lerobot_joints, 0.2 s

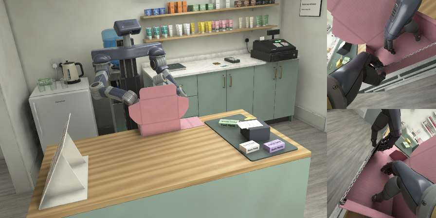R joints 7 79 -78 38 106 -68 -63, 616 16 876, 1 1 -100, 7 100 1, 84, tips 14 -4 124, 21 94 126, 3 95 125, -12 96 122, -28 97 106. L joints 22 46 -50 99 14 -98 39, 544 122 905, 0 0 -100, -99 -10 0, 7, tips 16 -40 121, 21 -61 124, 4 -63 124, -13 -62 122, -27 -63 109. Torso joints 528. Base. Camera 2095 -265 1555, -91 22 -35, 26 96 -8
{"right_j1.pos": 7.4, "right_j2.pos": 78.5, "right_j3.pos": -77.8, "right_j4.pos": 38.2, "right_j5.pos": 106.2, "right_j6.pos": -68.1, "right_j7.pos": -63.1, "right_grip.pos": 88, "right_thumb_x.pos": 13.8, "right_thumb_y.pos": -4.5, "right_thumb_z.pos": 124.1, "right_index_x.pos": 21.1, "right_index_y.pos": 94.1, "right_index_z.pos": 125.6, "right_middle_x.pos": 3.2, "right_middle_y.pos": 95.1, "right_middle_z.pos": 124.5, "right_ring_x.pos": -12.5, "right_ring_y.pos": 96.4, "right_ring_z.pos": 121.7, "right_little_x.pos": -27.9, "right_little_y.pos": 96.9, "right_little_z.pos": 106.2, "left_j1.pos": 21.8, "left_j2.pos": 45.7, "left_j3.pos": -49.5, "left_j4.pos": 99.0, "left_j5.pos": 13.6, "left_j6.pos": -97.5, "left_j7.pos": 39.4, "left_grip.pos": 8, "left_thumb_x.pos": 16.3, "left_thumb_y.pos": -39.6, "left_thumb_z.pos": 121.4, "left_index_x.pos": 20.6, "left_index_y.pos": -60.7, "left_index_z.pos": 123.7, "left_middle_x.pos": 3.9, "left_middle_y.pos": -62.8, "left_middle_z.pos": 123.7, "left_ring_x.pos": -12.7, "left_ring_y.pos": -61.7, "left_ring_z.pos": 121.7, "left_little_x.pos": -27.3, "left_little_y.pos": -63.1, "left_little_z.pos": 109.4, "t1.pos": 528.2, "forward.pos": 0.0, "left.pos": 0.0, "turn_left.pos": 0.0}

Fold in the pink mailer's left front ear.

{"right_j1.pos": 7.1, "right_j2.pos": 77.4, "right_j3.pos": -77.8, "right_j4.pos": 37.2, "right_j5.pos": 106.3, "right_j6.pos": -68.1, "right_j7.pos": -64.4, "right_grip.pos": 72, "right_thumb_x.pos": 14.8, "right_thumb_y.pos": 4.6, "right_thumb_z.pos": 125.1, "right_index_x.pos": 21.0, "right_index_y.pos": 91.9, "right_index_z.pos": 125.7, "right_middle_x.pos": 3.9, "right_middle_y.pos": 93.7, "right_middle_z.pos": 124.8, "right_ring_x.pos": -12.5, "right_ring_y.pos": 97.2, "right_ring_z.pos": 121.9, "right_little_x.pos": -27.9, "right_little_y.pos": 97.2, "right_little_z.pos": 106.3, "left_j1.pos": 22.1, "left_j2.pos": 45.5, "left_j3.pos": -49.7, "left_j4.pos": 99.6, "left_j5.pos": 14.8, "left_j6.pos": -97.0, "left_j7.pos": 37.7, "left_grip.pos": 0, "left_thumb_x.pos": 18.8, "left_thumb_y.pos": -61.9, "left_thumb_z.pos": 110.5, "left_index_x.pos": 20.1, "left_index_y.pos": -44.2, "left_index_z.pos": 117.7, "left_middle_x.pos": 4.4, "left_middle_y.pos": -56.2, "left_middle_z.pos": 121.7, "left_ring_x.pos": -11.6, "left_ring_y.pos": -57.0, "left_ring_z.pos": 119.9, "left_little_x.pos": -27.2, "left_little_y.pos": -63.5, "left_little_z.pos": 109.4, "t1.pos": 527.5, "forward.pos": -0.1, "left.pos": 0.0, "turn_left.pos": 0.0}
